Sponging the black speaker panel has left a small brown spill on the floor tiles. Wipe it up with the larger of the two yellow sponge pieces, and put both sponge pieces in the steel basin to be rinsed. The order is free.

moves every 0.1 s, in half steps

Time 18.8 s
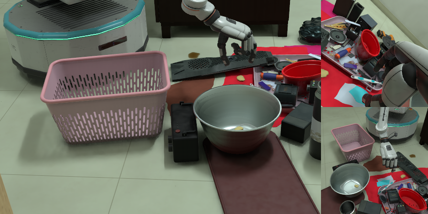C533 R559713662509599495599491493044t520521676i521611677m509562605r486557594l470555585e463576705

R516552595507468514500t501498501i500502501
R515556593505470515500
R512558581504474512500
R511558571502480508500
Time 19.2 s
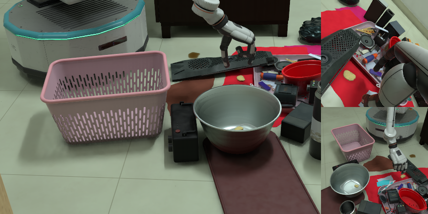C533 R562726681499600498599501514046t522520676i521613678m509562605r486557594l470555585e470585710

R509548549503486505500
R506534530502492504500
R503516514
hold
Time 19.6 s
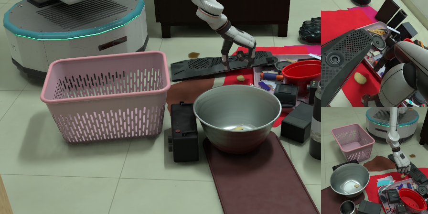C533 R563733687496600499598504519046t522520676i521613678m509562605r486557594l470555585e473592712

hold
hold
R495514512502498499500
R491532522
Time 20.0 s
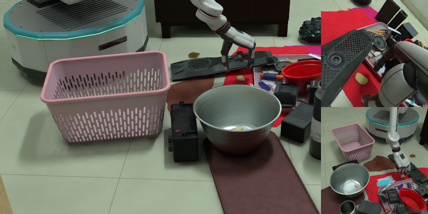C533 R562735689497600499598504520046t522520676i521613678m509562605r486557594l470555585e473593712

R491548522
R495550512
R488540504
R484524499501500497500
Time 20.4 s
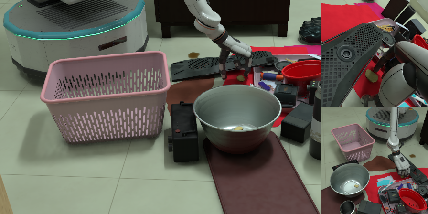C533 R560745691496600500598504520046t522520676i521613678m509562605r486557594l470555585e474600713

R479508495
R472502494
R474496493
R478496496t500501499i500497495
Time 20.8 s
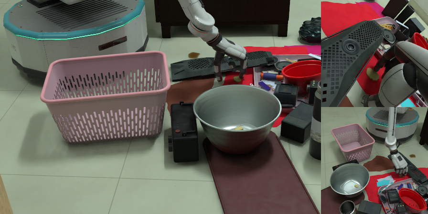C533 R555746690498600500598502520046t522520676i521613678m509562605r486557594l470555585e472598711

R491498500t500506492i500492485
R505498502500500500500t501511483i502489480
R514496502t501507484i502490486
R517494503501500497500i501497494
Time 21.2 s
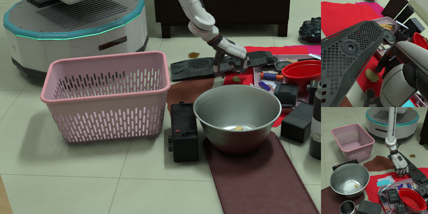C533 R556745690498600500598502520028t523530659i523599657m509562605r486557594l470555585e472598711

R519498502t501505494i500498499
R519502502501500497500t501505497
R514508502500500496500t501504497
R512510501
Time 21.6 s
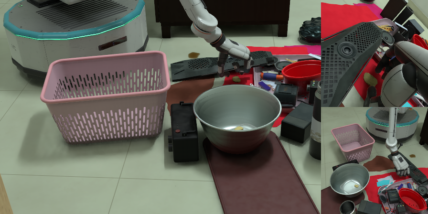C533 R559747690500600500598500520023t524535655i524598657m509562605r486557594l470555585e473602711

R505514502502500495500
R504512500501500493500
R501506497499500494500
R500500500
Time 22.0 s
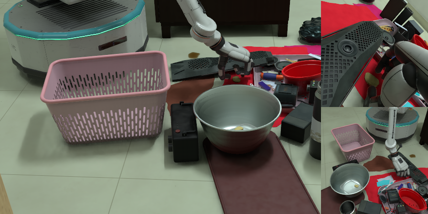C533 R560749690503600501598497520023t524535654i524598657m509562605r486557594l470555585e473605711

hold
R500498500
hold
R503500501
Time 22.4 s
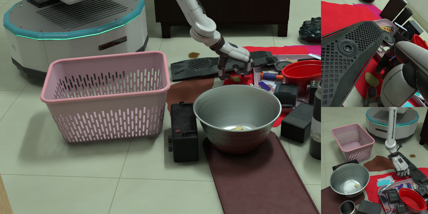C533 R560749690504600501598496520023t524535654i524598657m509562605r486557594l470555585e473605711

R505502502
R505502502
R505502502
R504504500
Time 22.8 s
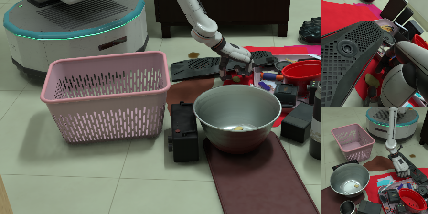C533 R562751691503600501598496520023t524535654i524598657m509562605r486557594l470555585e473607711

R502508499
R500510500
R500508500
R500506500
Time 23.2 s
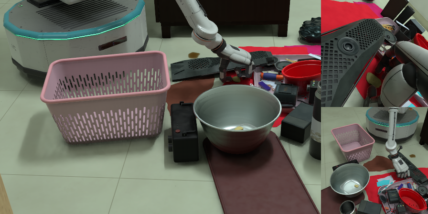C533 R562753691503600501598496520023t524535654i524598657m509562605r486557594l470555585e473609711

R500498500
R498496501
Rt499501501
hold
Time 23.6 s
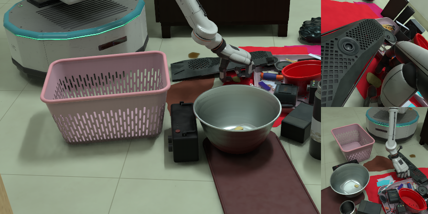C533 R562752691503600501598496520022t524536654i524598657m509562605r486557594l470555585e473609711

Rt500500501
hold
hold
hold
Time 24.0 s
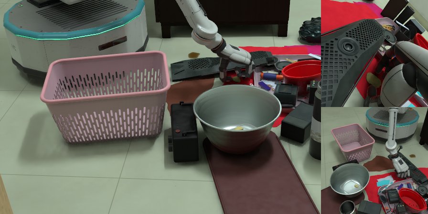C533 R562752691503600501598497520022t524536655i524598657m509562605r486557594l470555585e473609711

Rt500503500i500497500
Rt501505500i501495500
Ri501495500
R500496500i500495500
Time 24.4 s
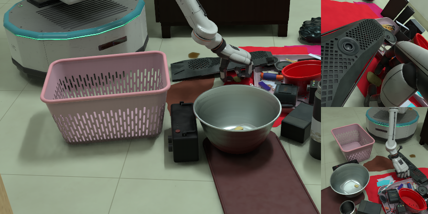C533 R562752691503600501598497520016t524540655i525593657m509562605r486557594l470555585e473609711

Rt500502500i500495500
Rt500502500i501495500
R500498500t500503500i501495500
Rt500503500i501495500
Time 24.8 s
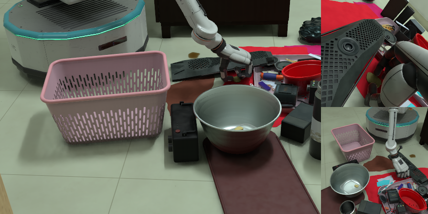C533 R562752691504600501598496520010t525543655i525587657m509561605r486557594l470555585e473609711

Rt500504500i500495500
Rt500504500i500494500
Rt500504500i501494500
Rt500504499i501494499
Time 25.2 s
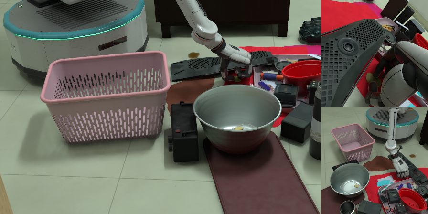C533 R562752691504600501598496520003t524547655i526580658m509561605r486557594l470555585e473609711

Rt500505499i501494499
Ri500494499
Rt500505500i500495500
Rt500505500i501495499
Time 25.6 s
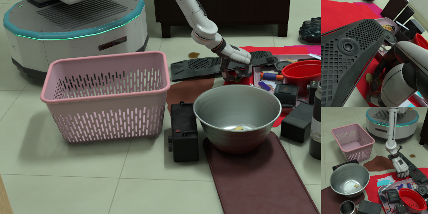C533 R562752691504600501598496520000t524551655i526576658m509561605r486557594l470555585e473609711

Rt500505499i501494498
Rt500501499i500498499
Rt500503498i500497498m500500499r500500499l500501498
Rt501504498i501496498m500500496r500500496l501500496
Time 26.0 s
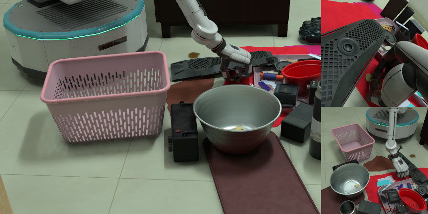C533 R562752691504600501598496520000t524553654i527574657m509561604r486557593l470555584e473608711

R500498500m500499495r500500496l501500496
R500488500m500500495r500500496l501501496
R498474501m500500495r500500496l500501497
R500452500m500500496r500501496l500501497
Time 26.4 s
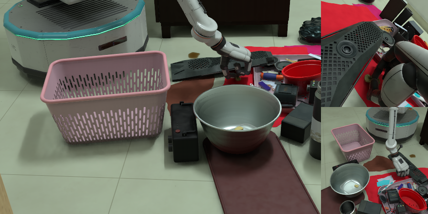C533 R562748691504600501598496520000t524554654i527572656m509561597r486557587l470556579e473606711

R500436500m500501497l500501497
R500452500m500501497r500501498l500501498
Rm500501498r499502498
R498500501
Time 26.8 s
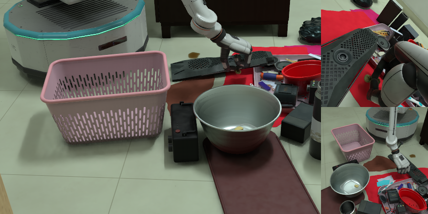C533 R562741691504600501598496520000t524554654i527572656m509562594r486559584l469557576e473597711

hold
hold
hold
hold
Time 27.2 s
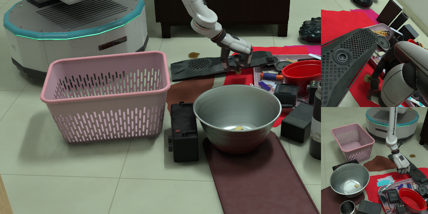C533 R562741691504600501598496520000t524554654i527572656m509563594r486559584l469558576e473598711

hold
hold
hold
hold
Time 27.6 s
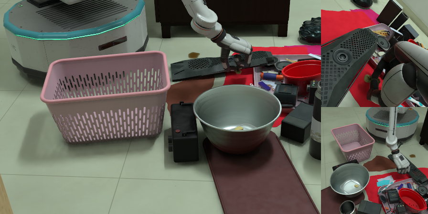C533 R562741691504600501598496520000t524554654i527572656m509563594r486559584l469558576e473598711

hold
hold
hold
hold
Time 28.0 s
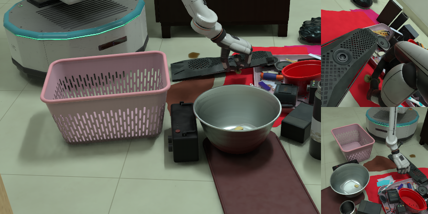C533 R562741691504600501598496520000t524554654i527572656m509563594r486559584l469558576e473598711

hold
hold
hold
hold
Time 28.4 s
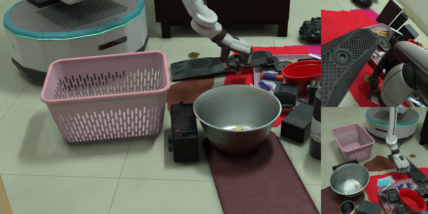C533 R562741691504600501598496520000t524554654i527572656m509563594r486559584l469558576e473598711

hold
hold
hold
hold
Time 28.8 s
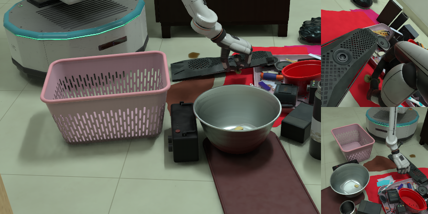C533 R562741691504600501598496520000t524554654i527572656m509563594r486559584l469558576e473598711

hold
hold
hold
hold
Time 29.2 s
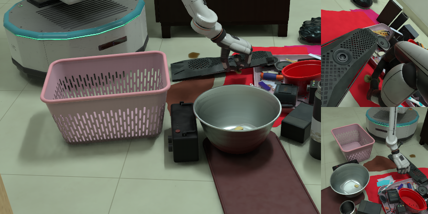C533 R562741691504600501598496520000t524554654i527572656m509563594r486559584l469558576e473598711

hold
hold
hold
hold
